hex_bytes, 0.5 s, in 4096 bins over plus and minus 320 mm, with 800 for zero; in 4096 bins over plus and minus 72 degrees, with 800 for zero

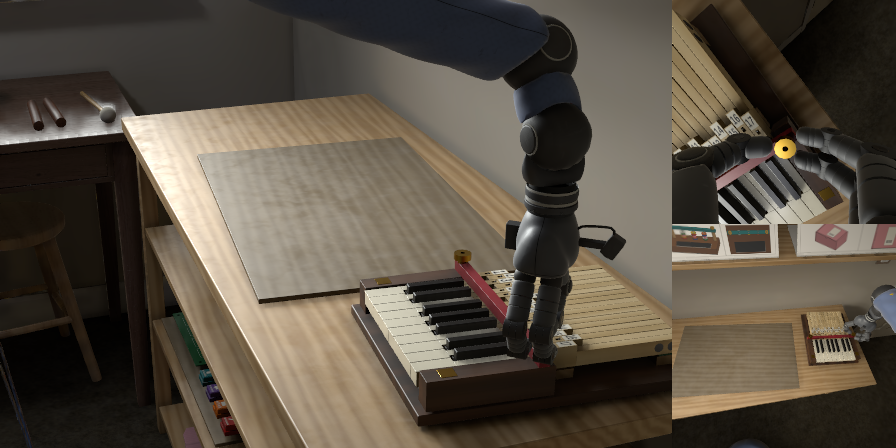R 239 636 1190, 0 100 0, -41 0 -91, 25, tips 0 -25 158, 15 23 160, -15 23 159. Base. Camera 714, 0 37 93, 100 1 0

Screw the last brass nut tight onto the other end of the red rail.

7FA807805809801486DB28008097F98007EB7F68007F07FD800800800
